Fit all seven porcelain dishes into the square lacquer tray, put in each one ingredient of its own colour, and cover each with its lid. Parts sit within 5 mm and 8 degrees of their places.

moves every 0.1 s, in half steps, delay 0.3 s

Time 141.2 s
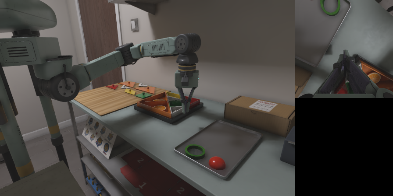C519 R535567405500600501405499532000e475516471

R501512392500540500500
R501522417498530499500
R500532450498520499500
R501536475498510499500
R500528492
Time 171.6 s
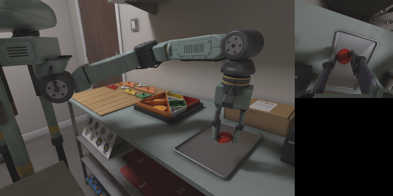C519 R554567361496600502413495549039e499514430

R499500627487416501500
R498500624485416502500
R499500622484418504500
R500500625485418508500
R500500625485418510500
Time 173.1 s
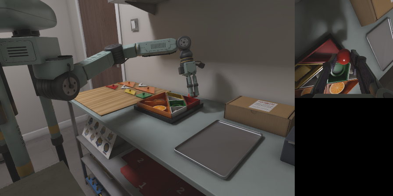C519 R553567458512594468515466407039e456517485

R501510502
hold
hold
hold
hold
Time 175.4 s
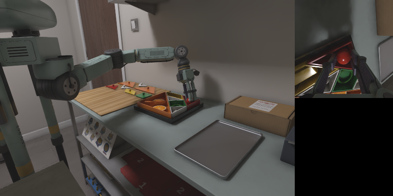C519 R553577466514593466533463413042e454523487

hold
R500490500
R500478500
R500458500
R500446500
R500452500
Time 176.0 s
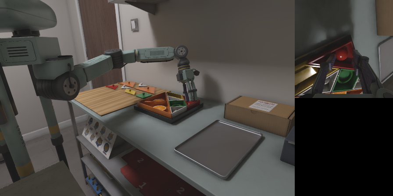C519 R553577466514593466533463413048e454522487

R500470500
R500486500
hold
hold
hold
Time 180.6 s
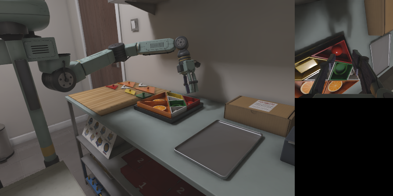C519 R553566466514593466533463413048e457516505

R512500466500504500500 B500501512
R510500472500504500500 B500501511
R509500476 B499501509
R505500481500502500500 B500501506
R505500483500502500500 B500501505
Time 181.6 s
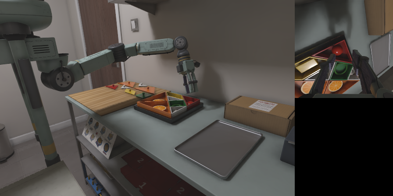C519 R553566466514593466532463413048e456516506

R495498503500500500486
R489498509502500501500
R470498525506500502500
R449500540507500504500
R427500558511500505500
R413500571513500506500
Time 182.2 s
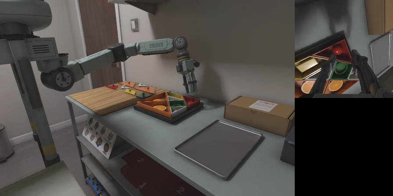C519 R552566466514593466532464413041e456516507

R407500578515500506500
R403500578514500508500
R400500580514500508500
R402500580514502508500
R400502580516502509500e415498530
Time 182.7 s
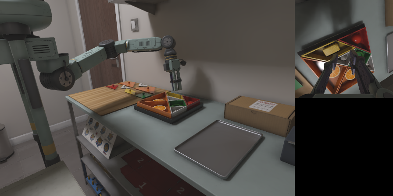C519 R533566482511597476534474410034e439511517

R403500578516500509500e418506527
R403500578514500508500e415500520
R407500578515500506500
R422508563513500506500
R440518550509500505500
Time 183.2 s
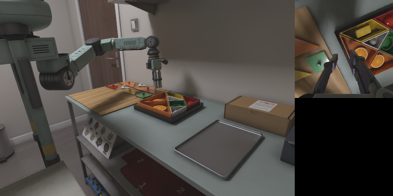C519 R508566502505599490535489407034e416508526

R464528531505500505500
R483534516503500503500
R495526503
R498516501
hold
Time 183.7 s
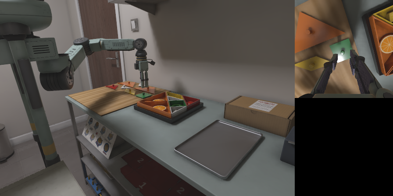C519 R490569517501600499535499406034e399507528

hold
hold
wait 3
R501506498
R501510498
R501520498
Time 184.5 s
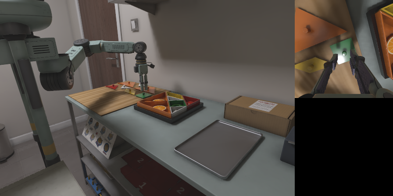C519 R489573518500600500535500406034e399508528

R501528498
R501534498
R500534500
R500526500
R500514500
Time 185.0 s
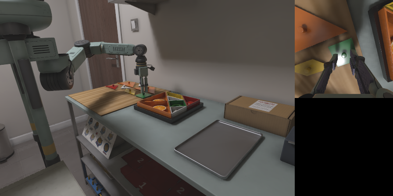C519 R489578517500600500535500406034e399509529

R500506500
hold
hold
R500500500500500500490
R500500500500500500490
R500500500500500500490
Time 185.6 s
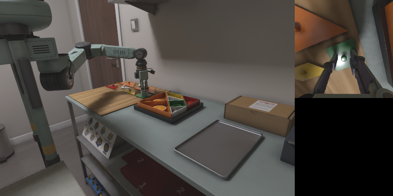C519 R489582517500600500535500406034e400512529

R500500500500500500473
hold
hold
hold
hold
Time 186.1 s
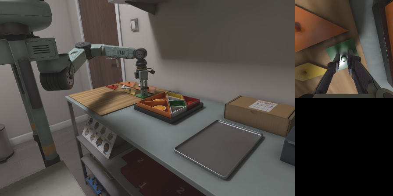C519 R489582517500600500535500406017e400512529

hold
hold
hold
hold
R500494500
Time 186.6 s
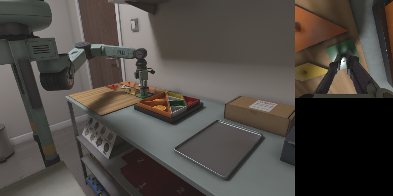C519 R489582517500600500535500406013e400512529

R500484500
R500464500
R503444497500502500500
R513432483500506500500
R524430465501512502500
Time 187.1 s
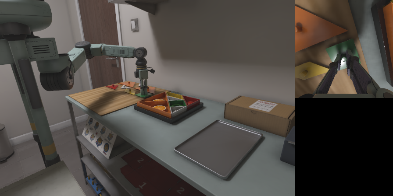C519 R489580517500600500535500406013e400511529

R542448441503520503500e558496494
R558466421503528503500e580516496
R568486407501532502500e597516488
R572496402501534502500
R573500398501536502500
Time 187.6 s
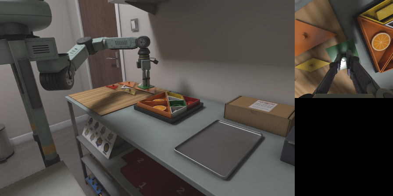C519 R494565511499600501527501404013e406506527

R572500400503534503500
R575500397503536503500
R572500400501534502500
R572498400501534504500
R568500405501534504500
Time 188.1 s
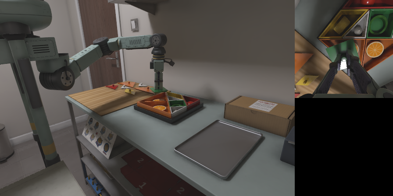C519 R514564482496600504493504400013e433507520

R560506419501530502500
R545512438500522500500
R527520464500512500500
R513524483500506500500
R505520495
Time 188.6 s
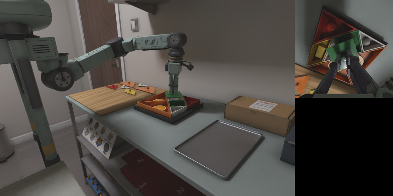C519 R532564458494600507465504406013e457509503

R500512500
hold
hold
hold
hold
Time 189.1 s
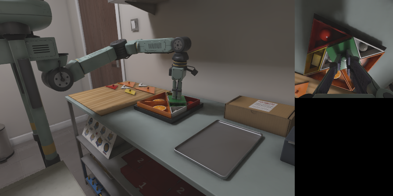C519 R534569455494600507461504408013e462511499

hold
R501500498
R501502498
R499508498
R499512498
R501512498
R500510500
R500506500
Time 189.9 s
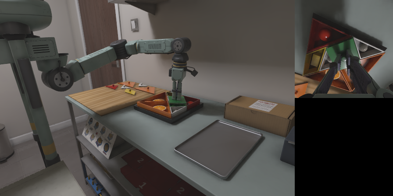C519 R534570454494600507461504408013e462512499

R502502499
R503500497
R503502497501500498500
R500506500494500492500
R497510503489500488500
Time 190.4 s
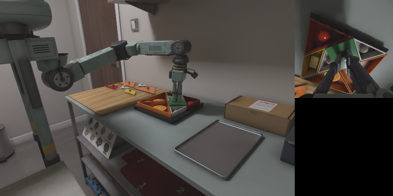C519 R535572454494600507461504408013e462513499

R495510505488500490500
R497506503491500493500
R498504501
hold
hold
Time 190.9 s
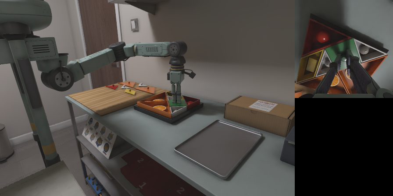C519 R534574455501600501461501408013e459515503

R500502500500500500513
hold
hold
hold
hold
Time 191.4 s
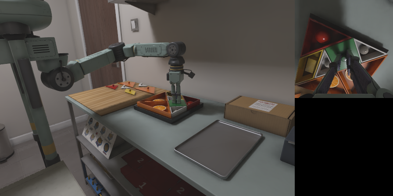C519 R534574455501600499461500408016e458515505

hold
R500494500
R500486500500500500508
R497470503
R493460510
R479468529
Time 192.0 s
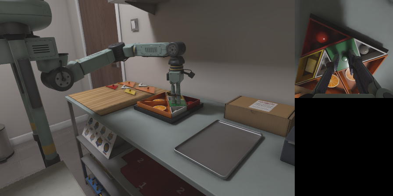C519 R534574455501600499461500408026e458515505

R461482549
R442494573
R429498588
R422500599
R422500600
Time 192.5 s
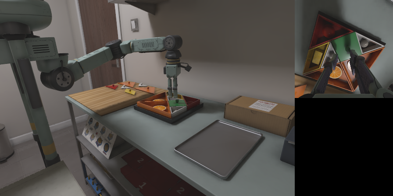C519 R529567460502600500461500408034e452511508

R422502600
R419502602e399514542
R420500600
R419500604
R422500600501500502500
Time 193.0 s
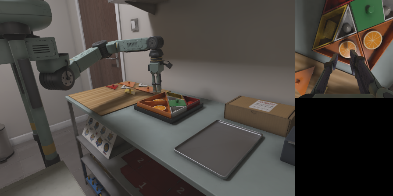C519 R510567485502600499461500408034e427512524

R422500599
R419500602
R422500600499500502500
R422502600
R423502597
